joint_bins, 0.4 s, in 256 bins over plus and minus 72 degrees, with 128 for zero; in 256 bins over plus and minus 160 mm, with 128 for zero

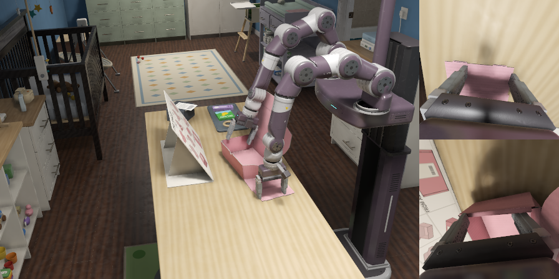R joints -8 24 72 62 -92 1 8, 492 -131 75, 38 3 -93, -93 -3 -38, 94. L joints 5 61 19 88 2 12 -92, 447 223 15, 0 -1 -100, 100 10 0, 92. Torso joints 846. Base. Camera 875 1510 961, -13 -88 -47, -98 17 -4

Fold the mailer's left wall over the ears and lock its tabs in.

128 129 130 125 128 128 128 254 128 128 128 128 128 128 128 250 128 128 128 128
